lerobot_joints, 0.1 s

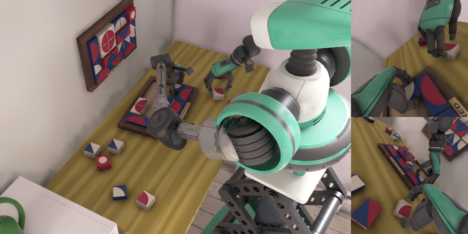R joints 63 85 -85 130 59 -35 15, 384 -225 44, 0 -1 -100, 78 62 0, 52, tips 15 13 125, 24 80 126, 7 80 126, -10 40 66, -22 39 60. L joints 65 3 -67 62 70 -58 -28, 531 -135 36, 0 0 -100, -26 97 0, 39, tips 15 -18 124, 24 -72 125, 6 -72 125, -10 -42 56, -22 -42 51. Torso joints 264. Base. Camera -163 788 1045, 42 -56 -72, -79 -61 1
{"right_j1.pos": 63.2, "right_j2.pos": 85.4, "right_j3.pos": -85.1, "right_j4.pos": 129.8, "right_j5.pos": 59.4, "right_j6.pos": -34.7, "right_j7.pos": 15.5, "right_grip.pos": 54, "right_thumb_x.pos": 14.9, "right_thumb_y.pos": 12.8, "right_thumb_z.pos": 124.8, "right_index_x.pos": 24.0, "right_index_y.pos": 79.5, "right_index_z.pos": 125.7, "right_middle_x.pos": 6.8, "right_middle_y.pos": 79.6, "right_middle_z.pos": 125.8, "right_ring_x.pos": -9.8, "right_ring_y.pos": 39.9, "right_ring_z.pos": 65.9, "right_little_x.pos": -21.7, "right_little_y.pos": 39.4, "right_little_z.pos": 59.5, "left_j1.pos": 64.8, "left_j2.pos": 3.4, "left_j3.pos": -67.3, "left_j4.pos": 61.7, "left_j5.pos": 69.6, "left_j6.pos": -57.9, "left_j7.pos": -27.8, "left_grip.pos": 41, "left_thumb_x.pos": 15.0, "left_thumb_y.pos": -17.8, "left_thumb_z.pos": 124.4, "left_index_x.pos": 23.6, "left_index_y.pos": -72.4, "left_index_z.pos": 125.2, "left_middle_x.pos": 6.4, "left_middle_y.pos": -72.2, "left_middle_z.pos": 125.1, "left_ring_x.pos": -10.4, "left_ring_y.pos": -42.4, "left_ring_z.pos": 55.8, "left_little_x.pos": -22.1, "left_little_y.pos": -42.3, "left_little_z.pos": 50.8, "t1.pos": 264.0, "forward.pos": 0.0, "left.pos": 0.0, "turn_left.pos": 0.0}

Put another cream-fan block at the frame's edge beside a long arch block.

{"right_j1.pos": 61.8, "right_j2.pos": 84.3, "right_j3.pos": -85.9, "right_j4.pos": 128.2, "right_j5.pos": 58.0, "right_j6.pos": -33.0, "right_j7.pos": 15.9, "right_grip.pos": 46, "right_thumb_x.pos": 14.9, "right_thumb_y.pos": 16.7, "right_thumb_z.pos": 124.8, "right_index_x.pos": 24.0, "right_index_y.pos": 74.2, "right_index_z.pos": 125.7, "right_middle_x.pos": 6.8, "right_middle_y.pos": 73.8, "right_middle_z.pos": 125.8, "right_ring_x.pos": -9.8, "right_ring_y.pos": 39.8, "right_ring_z.pos": 65.9, "right_little_x.pos": -21.3, "right_little_y.pos": 39.3, "right_little_z.pos": 58.9, "left_j1.pos": 64.8, "left_j2.pos": 3.3, "left_j3.pos": -67.2, "left_j4.pos": 61.7, "left_j5.pos": 69.6, "left_j6.pos": -57.9, "left_j7.pos": -27.9, "left_grip.pos": 43, "left_thumb_x.pos": 15.1, "left_thumb_y.pos": -17.7, "left_thumb_z.pos": 124.3, "left_index_x.pos": 23.6, "left_index_y.pos": -74.0, "left_index_z.pos": 125.2, "left_middle_x.pos": 6.4, "left_middle_y.pos": -73.7, "left_middle_z.pos": 125.1, "left_ring_x.pos": -10.6, "left_ring_y.pos": -42.6, "left_ring_z.pos": 55.7, "left_little_x.pos": -21.7, "left_little_y.pos": -42.3, "left_little_z.pos": 50.7, "t1.pos": 264.0, "forward.pos": 0.0, "left.pos": 0.0, "turn_left.pos": 0.0}
